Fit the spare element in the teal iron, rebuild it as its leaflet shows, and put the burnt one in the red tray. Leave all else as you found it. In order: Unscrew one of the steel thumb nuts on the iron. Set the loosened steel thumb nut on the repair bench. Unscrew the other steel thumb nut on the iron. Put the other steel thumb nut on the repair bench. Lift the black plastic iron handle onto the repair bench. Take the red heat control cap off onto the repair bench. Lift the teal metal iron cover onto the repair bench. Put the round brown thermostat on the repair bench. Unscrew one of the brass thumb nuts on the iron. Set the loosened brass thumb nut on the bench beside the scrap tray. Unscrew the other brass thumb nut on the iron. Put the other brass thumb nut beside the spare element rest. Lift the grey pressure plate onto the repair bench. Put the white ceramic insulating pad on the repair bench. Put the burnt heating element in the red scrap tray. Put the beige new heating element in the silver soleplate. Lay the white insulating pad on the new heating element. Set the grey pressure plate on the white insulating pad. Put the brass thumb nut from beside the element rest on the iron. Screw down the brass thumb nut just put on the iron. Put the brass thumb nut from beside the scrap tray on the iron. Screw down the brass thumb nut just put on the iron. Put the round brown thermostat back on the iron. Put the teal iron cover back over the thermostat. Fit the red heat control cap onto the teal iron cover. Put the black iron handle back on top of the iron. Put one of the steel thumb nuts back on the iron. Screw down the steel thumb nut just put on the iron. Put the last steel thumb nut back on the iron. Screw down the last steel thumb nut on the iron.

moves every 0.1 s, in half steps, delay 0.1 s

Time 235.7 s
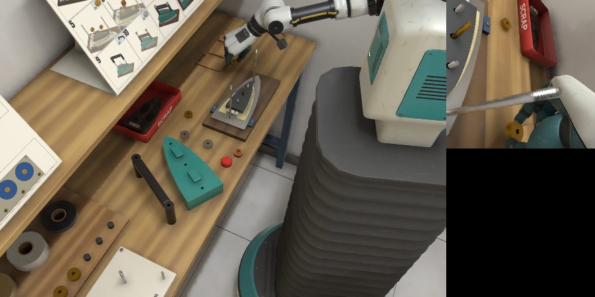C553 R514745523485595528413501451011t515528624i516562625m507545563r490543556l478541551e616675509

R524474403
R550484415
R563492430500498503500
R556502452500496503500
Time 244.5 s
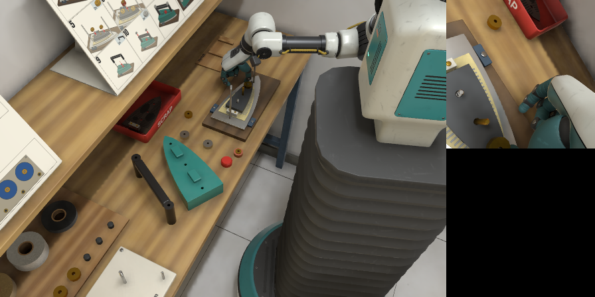C553 R521751506523597506403522508033t507515623i515582625m507544574r490540566l478539559e612694488

Rt505491501
Rt505498500
Rt504502500
Rt503504500
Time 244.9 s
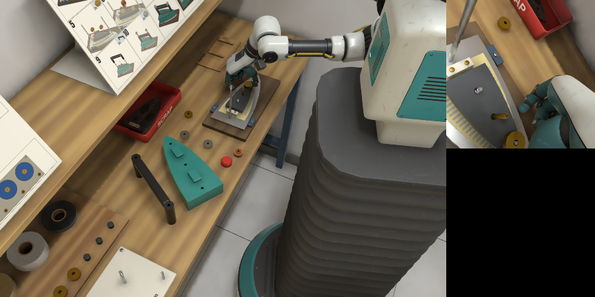C553 R522750504522597506403522508040t514508624i515582625m507544574r490540566l478539559e613694487

hold
R498498496
R488498483
R475498471
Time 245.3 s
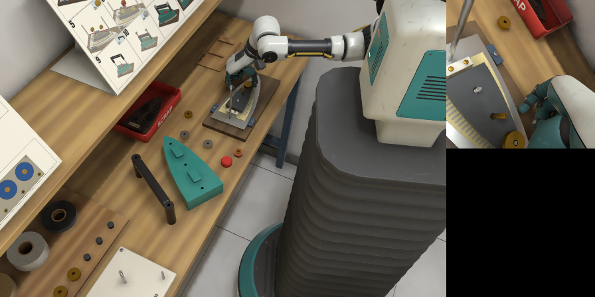C553 R522751503522597506403522508039t514509624i515582625m507544574r490540566l478539559e613695486

R461496475t501503500
R456496492t501505500
R461496515t500507500
R473498532
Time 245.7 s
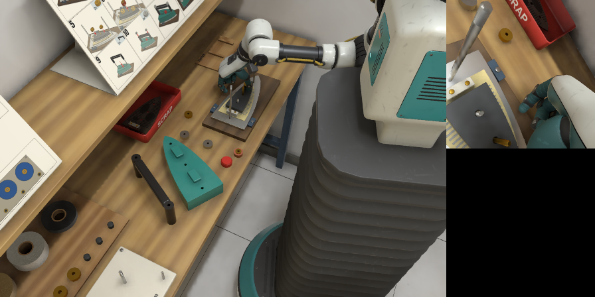C553 R515751501522597505403522508037t519510624i515582625m507544574r490540566l478539559e605698481

R494498541t496505500
R514498541t492503500
R532500527t491500500
R542500507t492497500
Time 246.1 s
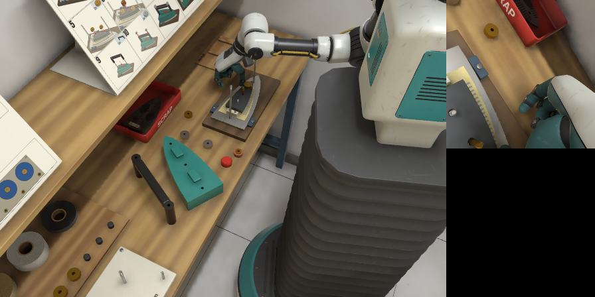C553 R515750508522597505403522508029t516519624i515582625m507544574r490540566l478539559e606695488

R539500482t495493501
R529498465t499490501
R511500456t504485502
R490500457t509487501
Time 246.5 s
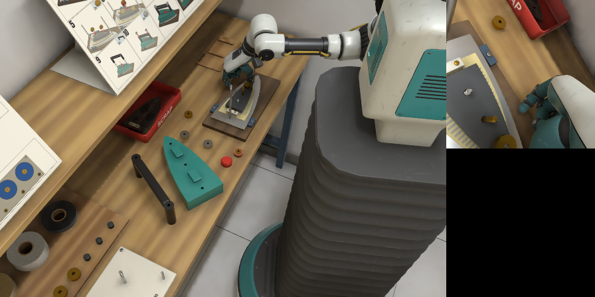C553 R521751504523597506403522508037t504511624i515582625m507544574r490540566l478539559e612695486

R467498470t513495501
R457498490t511502501
R459496514t507506500
R471498531t502507500
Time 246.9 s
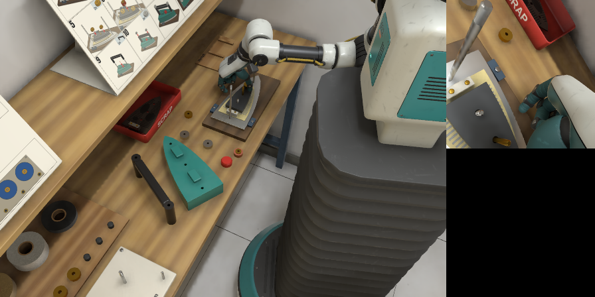C553 R515751500522597505403522508045t519503625i515582625m507544574r490540566l478539559e607698481

R494498541t498507500
R515498539t494506500
R535498527t491503500
R547500508t489497500
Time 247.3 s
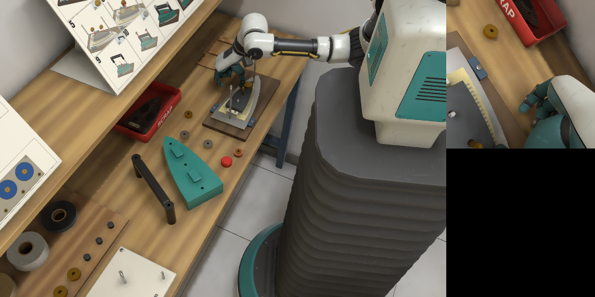C553 R515750507522597505403522509027t523521624i515582625m507544574r490540566l478539559e606695487

R549502485t489491500
R544502468t493485501
R529502469t499483501
R512498481t504488501
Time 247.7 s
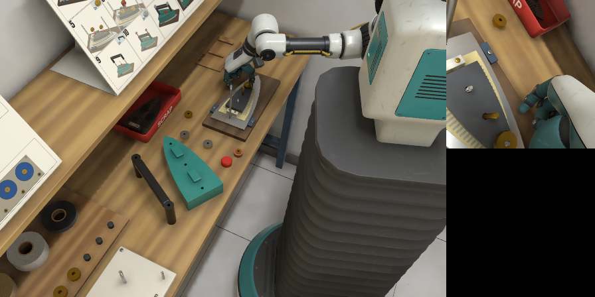C553 R522751504522597506403522508037t509511624i515582625m507544574r490540566l478539559e613694487

Rt504497500
Rt504503500
Rt503505500
hold
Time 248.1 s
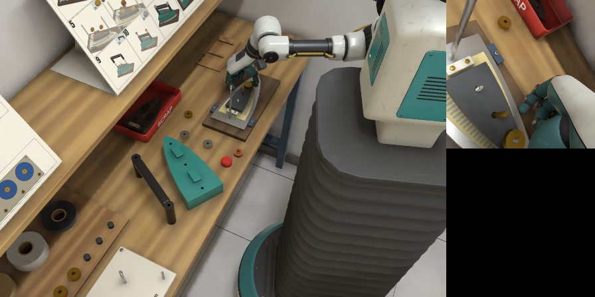C553 R522751504522597506403522508039t513509624i515582625m507544574r490540566l478539559e614694487

R498498496
R486498482
R472498471
R460496477
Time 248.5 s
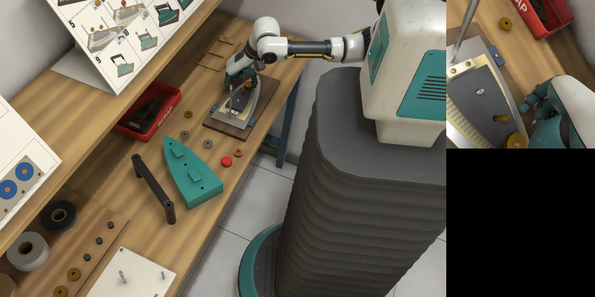C553 R520751501522597505403522508039t515509624i515582625m507544574r490540566l478539559e611696483

R455496493
R451496515t500506500
R456496534t498507500
R485496549t496507500
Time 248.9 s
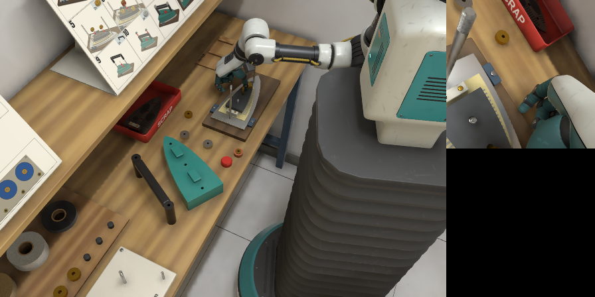C553 R512751503522597506403522508037t518511624i515582625m507544574r490540566l478539559e602698482

R517498551t497502500
R547498531t499499500
R558496504t500498500
R548496474
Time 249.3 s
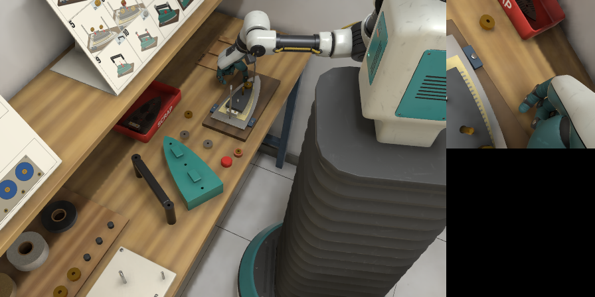C553 R518751510522597506403522508032t512516624i515582625m507544574r490540566l478539559e609693491

R532498454502500501500t503495501
R516494459516498512500t502497500
R507488475532494524500t501499500
R505484486539494527500
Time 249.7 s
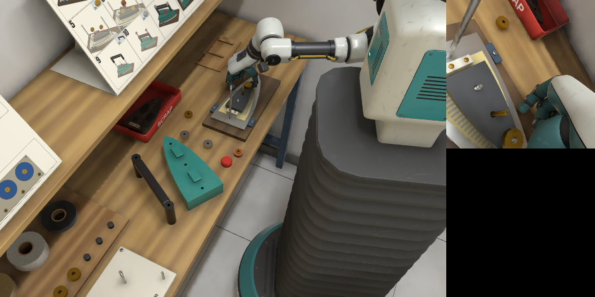C553 R523750503514598516401513508037t515511624i515582625m507544574r490540566l478539559e618695482

R504486491536494525500
R502492494523496515500
R500496497
hold
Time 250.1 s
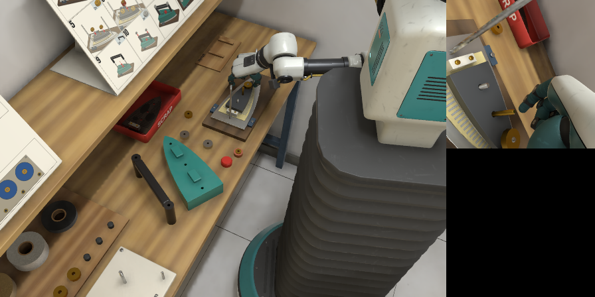C553 R523748503502595533400500507037t515511624i515582625m507544574r490540566l478539559e624696474

hold
hold
hold
R502498497t500506500i500494500
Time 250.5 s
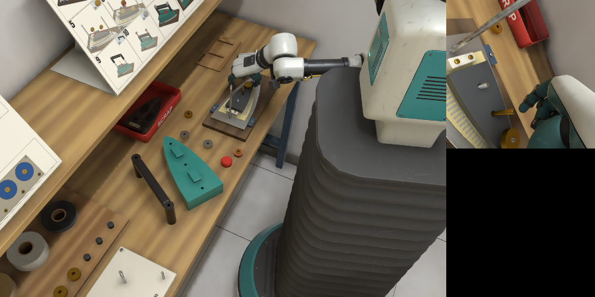C553 R523748503503594533400500507037t515511624i515582625m507544574r490540566l478539559e624697473

R507500498t500512500i500488500
R510500497t500512500i500488500
R508498499t500511500i500488500
R507498498t500499500i500499500
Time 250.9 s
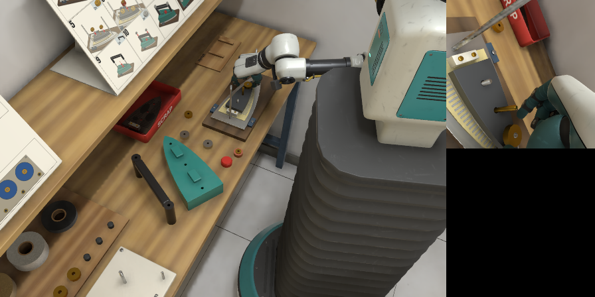C553 R525748503503594533400501507020t515521625i515569625m507544574r490540566l478539559e625696474

R504498498t500503499i500497499m500500499r500500499l501500499
R502498497t500512497i501490497m500500497r500500497l501500497
R502498497t501519496i502482495
R501498498500502500500t500498501i500499501m499500501r500500501l500500501
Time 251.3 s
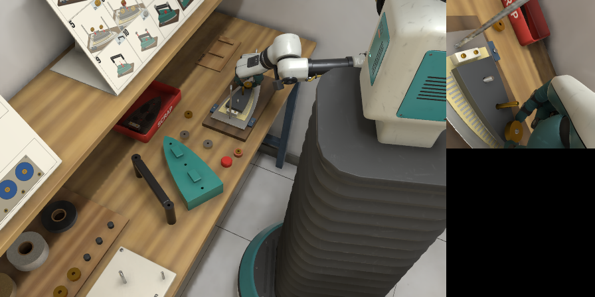C553 R526748503503594533400500507013t515526623i516564624m507544572r490540564l479539558e626695474

R501498498500504500500t500501500i500499500
R500498497500508500500t501508498i501492498m500500499r500500499l500501500
R498500499500516500500t501515496i502486495m500500497r500500497l501500497
R496500499500548500500l501500497
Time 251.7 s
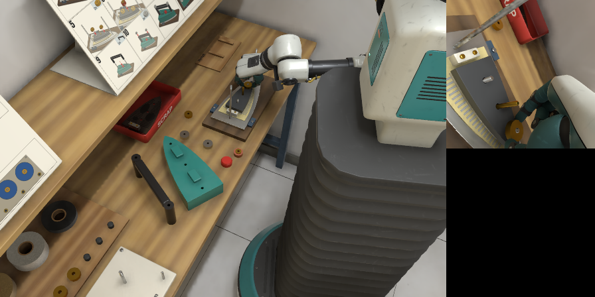C553 R526748503504595532401500512012t515527624i516564625m506544571r490540563l479539557e626696472

R494498501501584498500t501512497i502487496m500500497r500500497l501501498
R493498500501604498500t501510498i501489498m500500497r500500497l501500498
R494498501501610498500t502512497i501488497m500500497l500500498
R495498504501610498500t503514497i502486496m500500497r500500497l500500498
